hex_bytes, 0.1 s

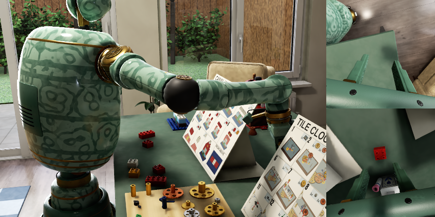R 328 458 1011, 12 99 -3, 10 1 99, 48. L -243 429 1802, -1 100 0, 30 0 95, 48. Base. Camera 560, -1 27 96, 100 4 0

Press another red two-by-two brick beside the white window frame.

8167FF8957FD7F98468F48008008008008008008F5800800800
